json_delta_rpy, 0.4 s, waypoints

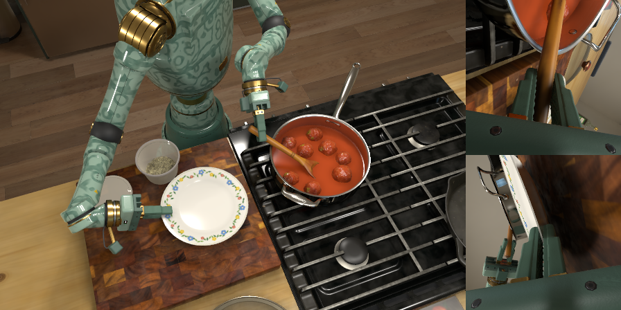R 268 -556 82, 74 58 -35, -27 -21 -94, 3. L 404 -267 133, 47 -66 -58, 38 -44 81, 17. Camera 629 -873 1032, -25 48 -84, 90 44 -1

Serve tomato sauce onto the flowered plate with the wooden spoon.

{"right": {"position": {"x": 48.3, "y": 29.2, "z": 67.2}, "rotation": {"roll": 1.3, "pitch": -2.1, "yaw": 4.5}, "grip": 0.00}, "left": {"position": {"x": -14.7, "y": 1.6, "z": 7.5}, "rotation": {"roll": 0.6, "pitch": -18.6, "yaw": -1.5}, "grip": 0.00}}
